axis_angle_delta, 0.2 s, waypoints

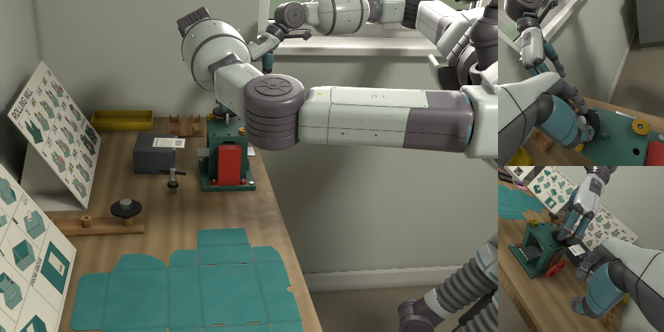R 649 -423 197, 11 9 -99, 76 63 14, 37, tips 21 29 153, 33 87 154, 9 86 154. L 701 -253 203, 2 5 -100, 45 89 5, 26, tips 29 -35 153, 35 -83 155, 7 -81 154. Base. Camera 503 1159 758, 8 -88 -47, -99 -11 5

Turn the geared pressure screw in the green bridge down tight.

right position: 0.0 0.0 0.0; thumb: 0.0 0.0 0.0; index: 0.0 0.0 0.0; middle: 0.0 0.0 0.0
left position: -0.1 0.0 0.1; rotation: 0.83 0.55 -0.09 0.1; gripper: 3.9; thumb: -0.6 0.7 0.1; index: -0.1 -0.5 0.0; middle: 0.1 -0.8 0.0
base: 0.0 0.0 0.0
